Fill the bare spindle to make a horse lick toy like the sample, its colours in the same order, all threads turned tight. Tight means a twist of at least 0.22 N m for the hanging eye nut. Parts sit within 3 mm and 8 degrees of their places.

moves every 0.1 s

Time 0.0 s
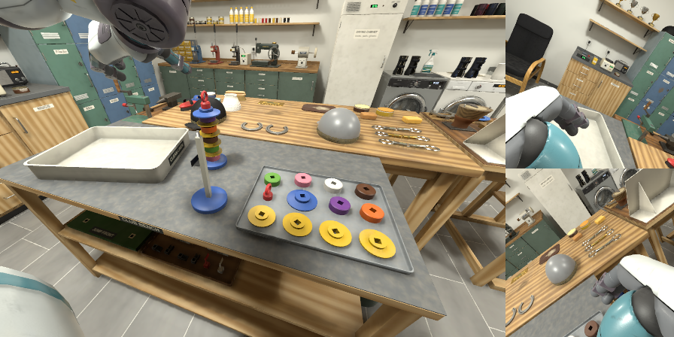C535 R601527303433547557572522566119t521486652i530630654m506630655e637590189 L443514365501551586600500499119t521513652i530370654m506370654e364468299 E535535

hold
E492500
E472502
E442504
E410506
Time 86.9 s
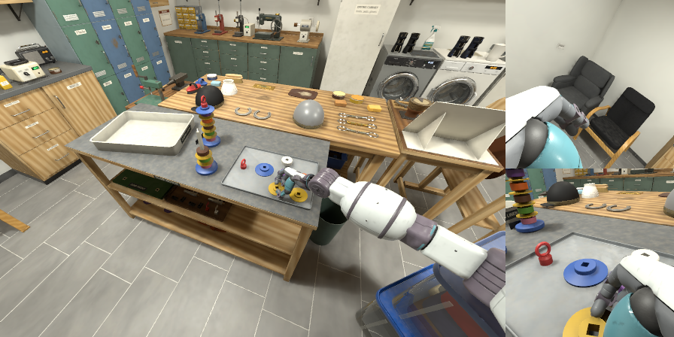C545 R526669389443582500500500600018t525531633i526583635m509555588e631612276 L370517332449551569580500560119t521514652i530370654m506370654e362454226 E498545

Ri501494498m500500496
hold
Rt499505498i501493498m500500496
hold
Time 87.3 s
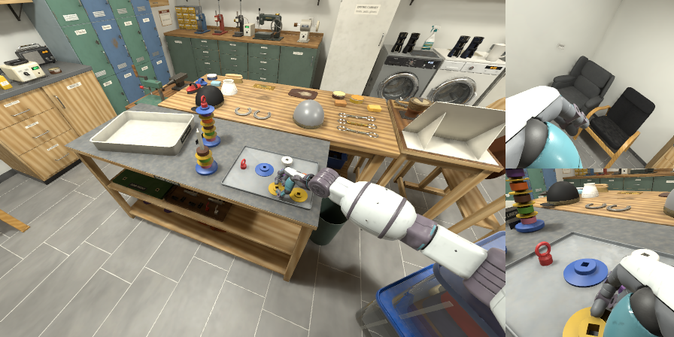C545 R526669389443582500500500600017t525531633i526583635m509555583e631612276 L370517332449551569580500560119t521514652i530370654m506370654e362454226 E498545

R500499500m500500496
R500491500
R499482501t500503498i501494497m500501498
R497473503t500501499i501496498
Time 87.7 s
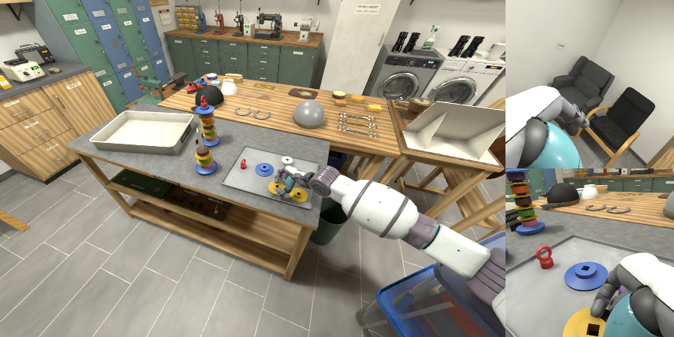C545 R526665389443582500500500600017t525531634i526583636m509555579e631611275 L370517332449551569580500560119t521514652i530370654m506370654e362454225 E498545

R493468504i500496499m500500501
R486467508500501500500m500500502
R480470511m500500503
R473471515500502500500m500500502e482501522
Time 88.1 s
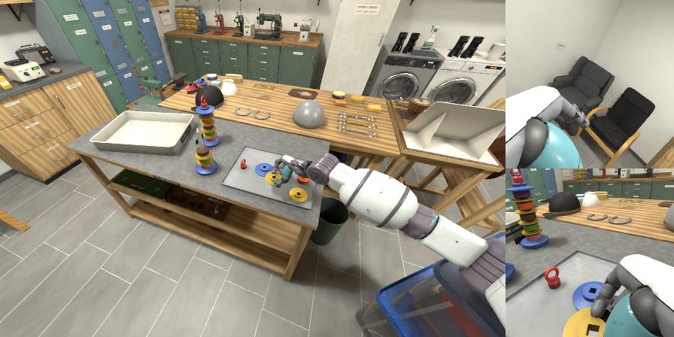C545 R520652392443582500501500600018t525531634i526583636m509555581e629609281 L370517332449551569580500560119t521514652i530370654m506370654e362454226 E498545

R468467519500504500500e476502527
R465466519500505500500e472502529
R464466519501505500500e470502529
R465465519501505500500
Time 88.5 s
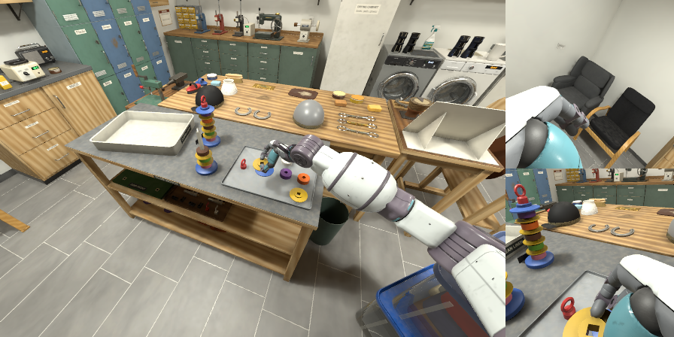C545 R506638401443582504507500600018t525531634i526583636m509555582e618610292 L370517332449551569580500560119t521514652i530370654m506370654e362454225 E498545

R465466519500504500500i501496498
R463466519500504500500
R462468518501505500500
R461470517501506500500e461493529
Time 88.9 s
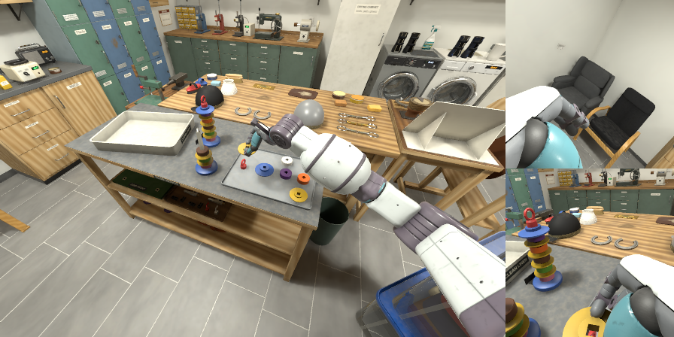C545 R490623409443582508514500599018t525531634i526583635m509555582e603609305 L370517332449551569580500560119t521514652i530370654m506370654e362454225 E498545

R459470516501507500500i500497499m500500499e459491529
R457471515501508500500i500496499e455491527
R456476513500508500500t499503498e452493525
R456480512501508500500i501495498m500500498e452493522
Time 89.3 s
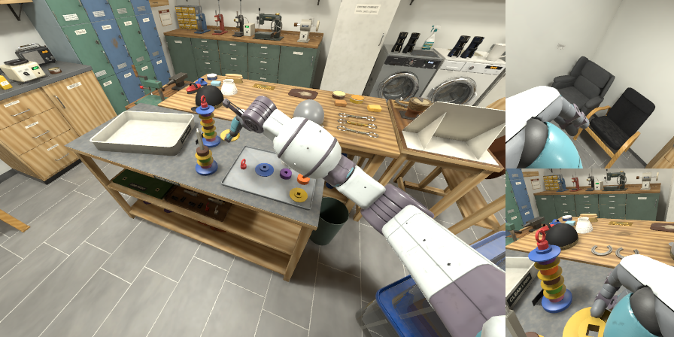C545 R472611416444581514524500597018t525531634i526583636m509555581e585605317 L370517332449551569580500560119t521514652i530370654m506370654e362454225 E498545

R458485509501508499500t500504498i501494497e455493518
R466489506501507500500i501493497e464494513
R476494503500504500500t500504498m500501499
R489498501500502500500
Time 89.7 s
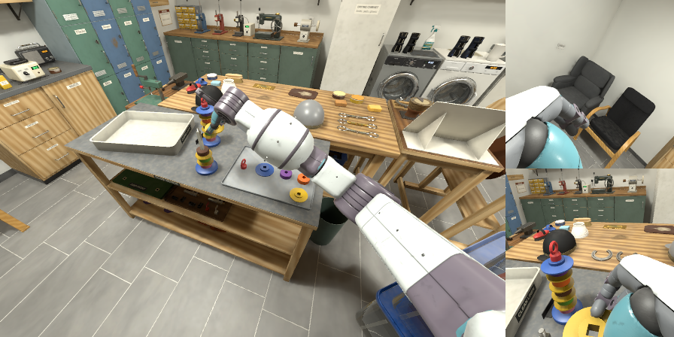C545 R459607419445582519533500594018t525531634i526583635m509555579e569603323 L370517332449551569580500560119t521514652i530370654m506370654e363454225 E498545

R497499500501501500500t500503498i501495498
Rt499501499i500497499m500500501
Rm500499502
R499500500m500499503
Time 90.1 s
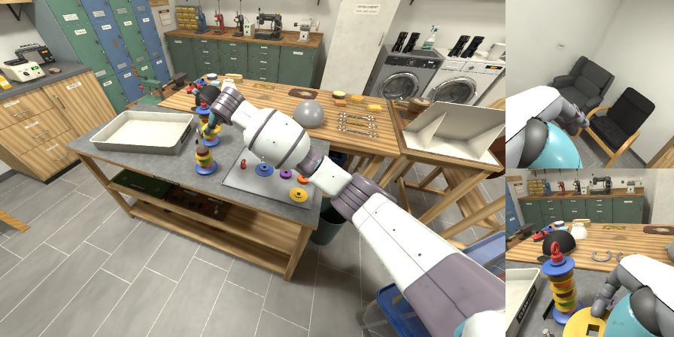C545 R457606419446582520534499594018t525531634i526583635m509556579e568603323 L370517332449551569580500560119t521514652i530370654m506370654e362454225 E498545

R490500503499499500500
R480500506498499500500
R473499509497498500500
R471500510497498500500
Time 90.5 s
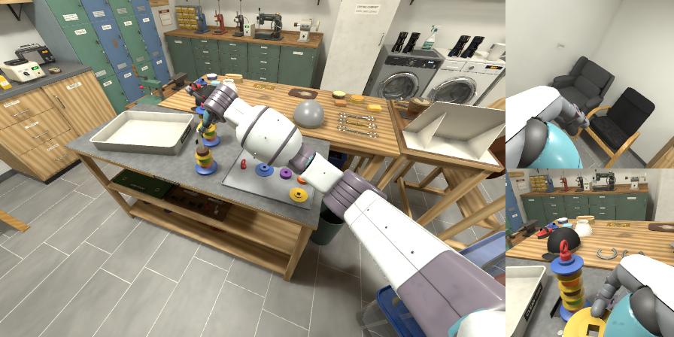C545 R449606422445582517532502595018t524531634i526583635m509555582e561601325 L370517332449551569580500560119t521514652i530370654m506370654e362454225 E498545

R474500509498499501500m500500501
R480501506498499501500t500502498i501496498m501500500e482492505
R487501504t500503498i501495498m500500498
R491501503
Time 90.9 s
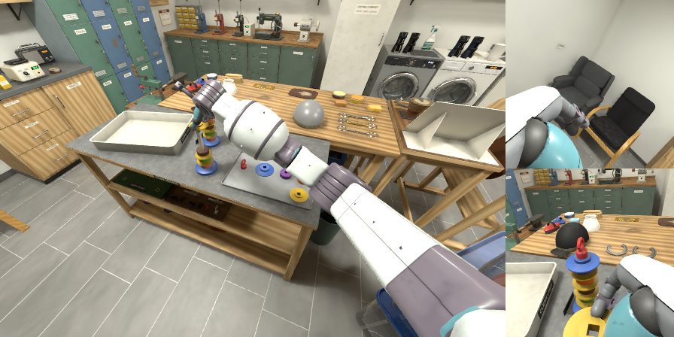C545 R441607424444582513530506595018t524531633i526583635m509555582e553597328 L370517332449551569580500560119t521513652i530370654m506370654e363454225 E498545

R496508501m500501497
R499511501t500501499i500497499m500500499
R500512500m500500501
R500511500m500499502
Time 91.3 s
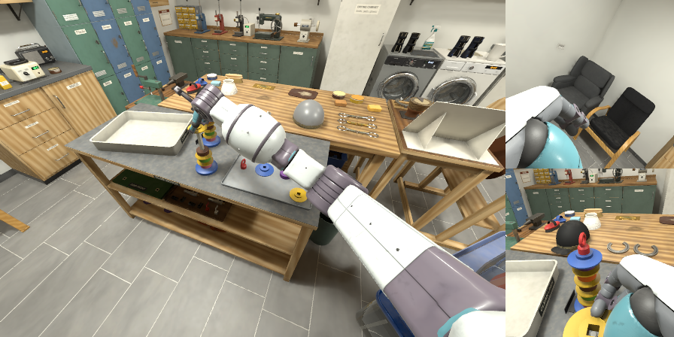C545 R439611425444582513530506595018t525531633i526583635m509555580e551599327 L370517332449551569580500560119t521513652i530370654m506370654e362454225 E498545

R500511500m500500502
R500513500
R500520500
R500527500e502509494
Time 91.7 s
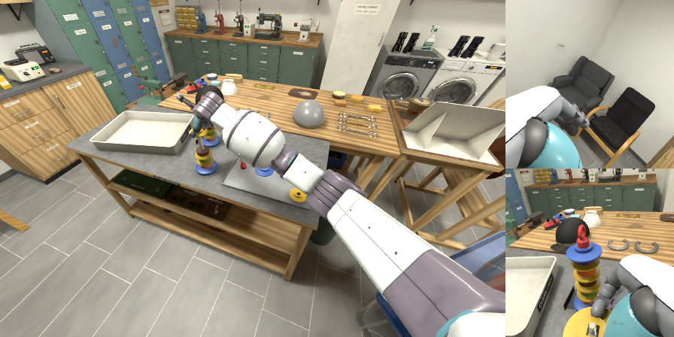C545 R439617425444582513530505595018t525531633i526583635m509555582e551602325 L370517332449551569580500560119t521514652i530370654m506370654e362454225 E498545

R500535500e502512493
R500538500e501514491
R500536499
R500524501
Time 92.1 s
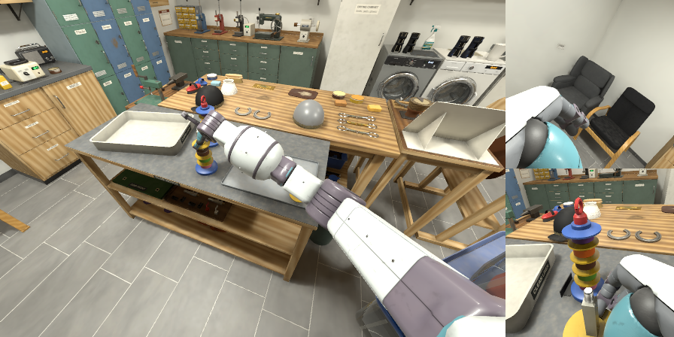C545 R439632425444582513530506595018t525531633i526583635m509555582e551608322 L370517332449551569580500560119t521513652i530370654m506370654e362454225 E498545

R500516500m500500501
R501511499
R500505500
hold
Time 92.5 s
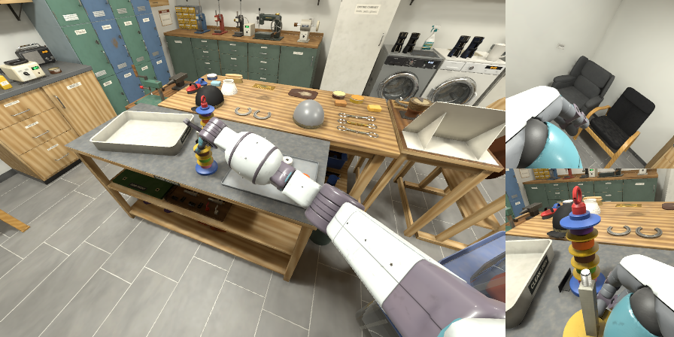C545 R439637425444582513531505595018t525531633i526583635m509555583e551610320 L370517332449551569580500560119t521514652i530370654m506370654e362454225 E498545

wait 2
R501500500t500501500i500499500
R501499500t500499500i500501500
R502498500
R505492499t500498500i500502500
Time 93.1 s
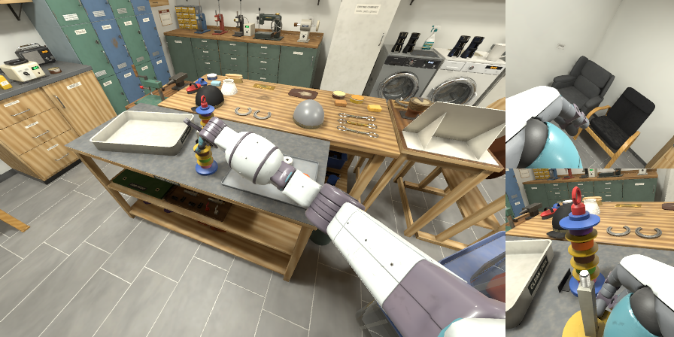C545 R440637425444582513531505595019t525530633i525584635m509555583e551610320 L370517332449551569580500560119t521513652i530370654m506370654e362454225 E498545

R509486498t500497500i500504500m500500502
R511484497t499494500i499507500m500499506
R510486497t499496500m500500507e512495503
R505492499t499498500m500500507
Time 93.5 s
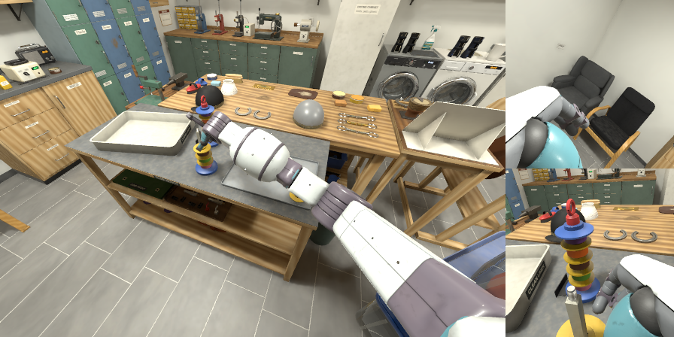C545 R444631424444582514531505595027t524525633i525590635m509554588e555609321 L370517332449551569580500560119t521514652i530370654m506370654e362454225 E498545

R502497501
Rt500501500m500500503
hold
hold
Rt501498504i499504506
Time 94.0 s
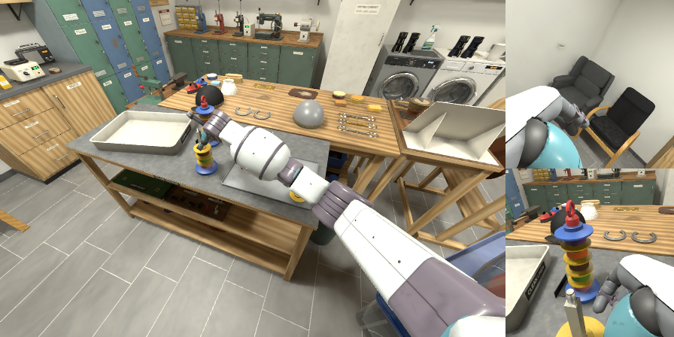C545 R444630424444582513531505595027t524526633i525591635m509555593e556608321 L370517332449551569580500560119t521514652i530370654m506370654e362454225 E498545

Rt500488515i497516516
Rt500476519i497529517
Rt501469514i499528510
Rt499474505i500521502
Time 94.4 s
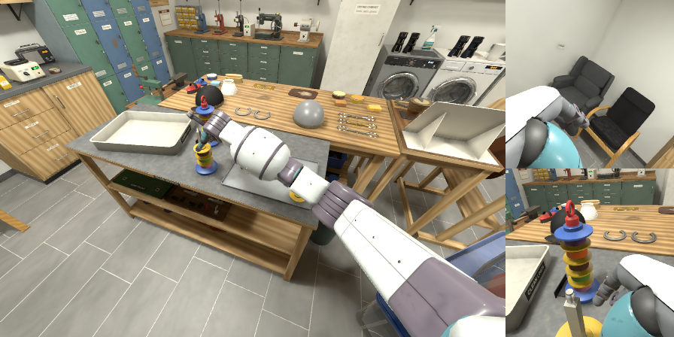C545 R444630424444582513531505595064t524503653i521620654m509555593e556608321 L370517332449551569580500560119t521513652i530370654m506370654e362454225 E498545

Rt497485499
Rt497493498
Ri500501500
hold
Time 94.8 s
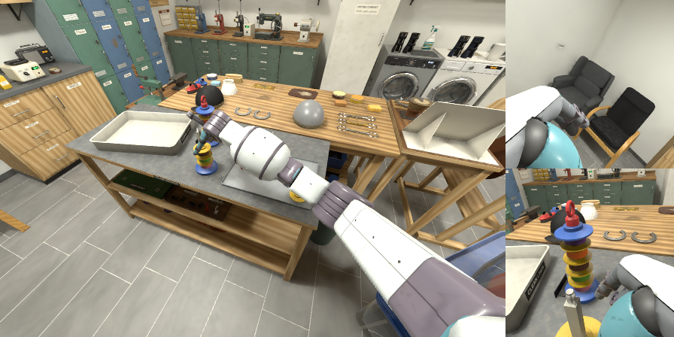C545 R444630424444582513531505595084t522488652i521629652m509555593e556608321 L370517332449551569580500560119t521513652i530370654m506370654e362454225 E498545

R503496499t500508501i500489502
R509488498t500512501i500486502
R518481496t500514501i500485501
R530479493t499507500i500494500
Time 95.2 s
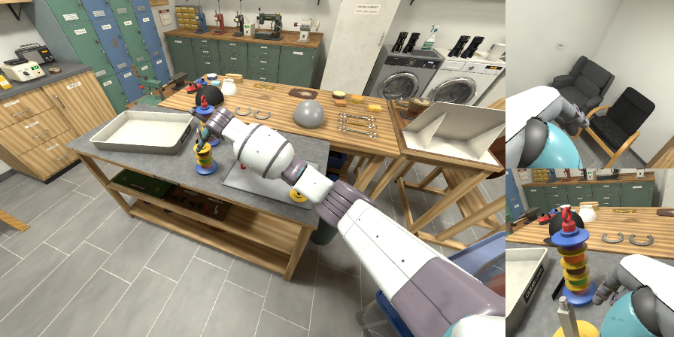C545 R448625423444582514531505595067t522498653i522616654m509555593e560607321 L370517332449551569580500560119t521513652i530370654m506370654e362454225 E498545

R540487490500501500500t499506500i500495500e537501494
R546500489501504500500t500505501i500496501e541507488
R550510488501506501500t500503500i500498500e542513482
R551514487500507501500e541515478
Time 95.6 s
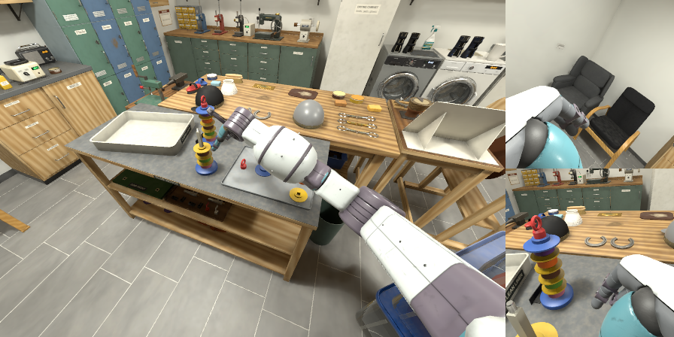C545 R467624418445581518536504593057t522505653i522610655m509555593e576610316 L370517332449551569580500559119t521513652i530370654m506370654e362454225 E498545

R550513487501507501500e540513477
R549514486501507500500e539511475
R550516486501507500500e538510474
R550513487501507501500e537508473
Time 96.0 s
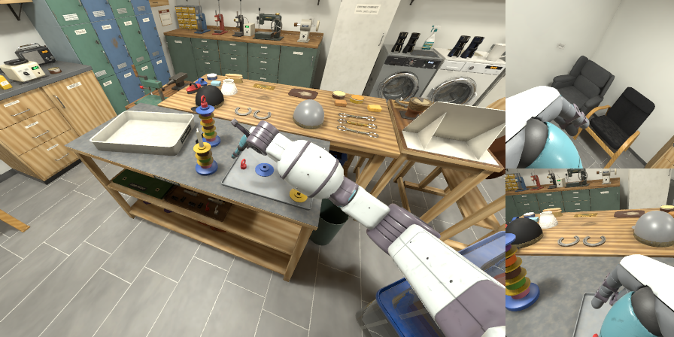C545 R489630413446581525546502589058t521505653i522611654m509555593e593616305 L370517332449551569580500559119t521513652i530370654m506370654e362454225 E498545

R550515487501507501500e536507472
R550514488501507500500e535506472
R550514488501508500500e534504471
R550514487501508501500e534502470
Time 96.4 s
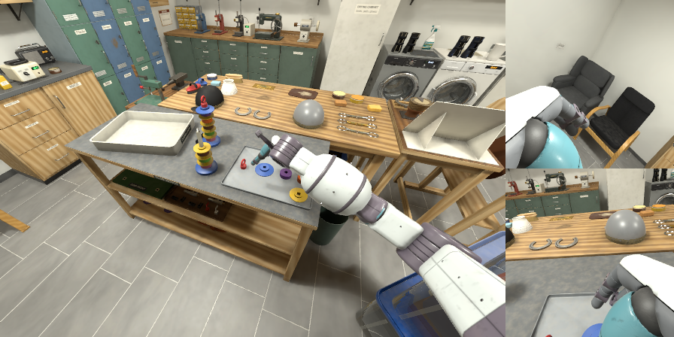C545 R510636407449579532555501583058t521505653i522611654m509555593e608618293 L370517332449551569580500559119t521513652i530370654m506370654e362454225 E498545

R550514487501507501500e533500469
R550515486501507500500e532499469
R550514487501507500500e531497469
R550515487501508501500e530495469
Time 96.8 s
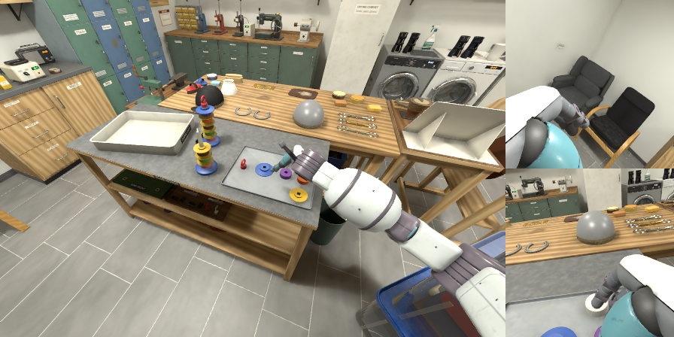C545 R529641402452578539563500578058t521505653i522611654m509555593e622618279 L370517332449551569580500559119t521514652i530370654m506370654e362454225 E498545

R550514487501508501500
R550514487501507500500
R548514487501507500500e525491470
R546513488501507501500e524489473
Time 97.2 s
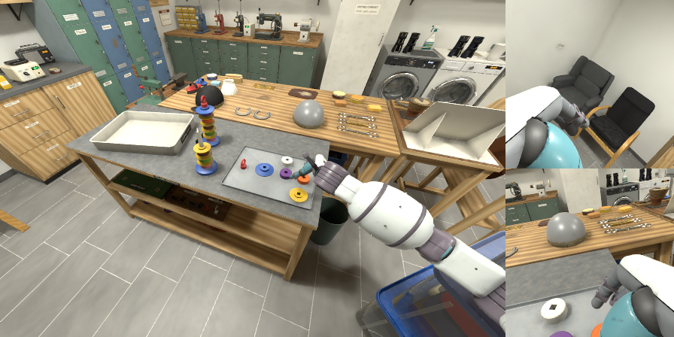C545 R553648396456577546572500569058t521505653i522611654m509555593e634615266 L370517332449551569580500559119t521513652i530370654m506370654e362454225 E498545

R541511490501506501500e520490477
R530510492500505500500e514493483
R518505496
R507502498
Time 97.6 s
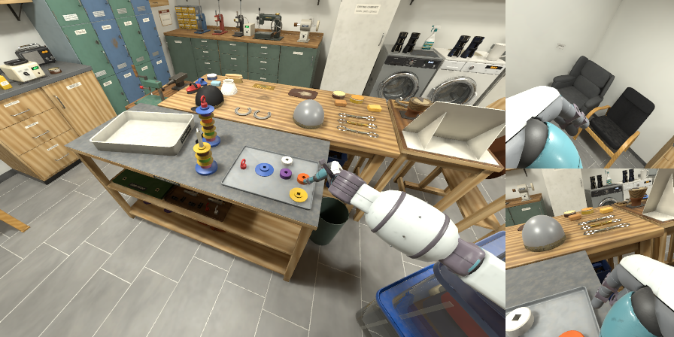C545 R567651392458576550577500564058t521505653i522611654m509555593e640611258 L370517332449551569580500560119t521514652i530370654m506370654e362454225 E498545

R502501499500501500500
hold
hold
R495507507t500504500i500496500
